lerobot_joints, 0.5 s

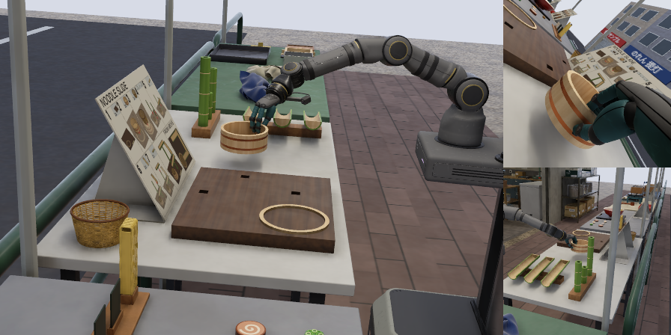R joints -6 58 12 55 57 40 -88, 661 261 92, 19 32 -93, 47 80 37, 3, tips 13 31 105, 18 47 105, 4 47 105. Torso joints 502. Base. Camera 476 2031 582, 11 -94 -32, -99 -13 6
{"j1.pos": -5.7, "j2.pos": 58.2, "j3.pos": 11.9, "j4.pos": 54.8, "j5.pos": 56.5, "j6.pos": 39.9, "j7.pos": -87.9, "grip.pos": 4, "thumb_x.pos": 12.6, "thumb_y.pos": 30.9, "thumb_z.pos": 104.5, "index_x.pos": 18.3, "index_y.pos": 47.0, "index_z.pos": 104.6, "middle_x.pos": 4.1, "middle_y.pos": 46.6, "middle_z.pos": 104.5, "t1.pos": 502.0, "forward.pos": 0.0, "left.pos": 0.0, "turn_left.pos": 0.0}

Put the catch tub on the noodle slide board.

{"j1.pos": -6.1, "j2.pos": 56.4, "j3.pos": 11.0, "j4.pos": 53.9, "j5.pos": 55.2, "j6.pos": 41.5, "j7.pos": -84.7, "grip.pos": 0, "thumb_x.pos": 12.5, "thumb_y.pos": 38.9, "thumb_z.pos": 102.0, "index_x.pos": 17.8, "index_y.pos": 41.9, "index_z.pos": 102.6, "middle_x.pos": 4.2, "middle_y.pos": 40.9, "middle_z.pos": 101.6, "t1.pos": 502.0, "forward.pos": 0.0, "left.pos": 0.0, "turn_left.pos": 0.0}
